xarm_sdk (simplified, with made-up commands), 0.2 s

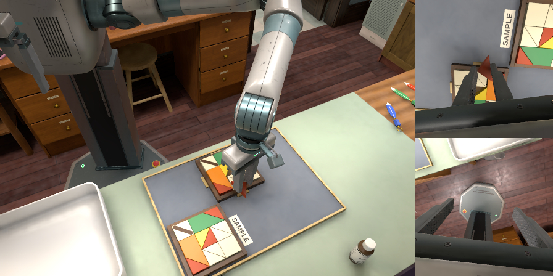R 362 23 319, 0 0 -100, 0 -100 0, 128. L 489 559 82, 0 0 -100, 60 -80 0, 29. Base. Camera 923 447 776, -65 3 -76, 4 100 0
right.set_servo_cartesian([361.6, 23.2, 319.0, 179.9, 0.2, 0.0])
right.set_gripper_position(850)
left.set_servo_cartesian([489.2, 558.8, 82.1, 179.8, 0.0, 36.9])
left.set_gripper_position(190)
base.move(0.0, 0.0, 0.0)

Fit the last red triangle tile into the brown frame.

right.set_servo_cartesian([361.5, 23.4, 319.1, 179.9, 0.2, 0.0])
left.set_servo_cartesian([449.1, 552.2, 80.7, 179.8, 0.0, 7.4])
left.set_gripper_position(150)
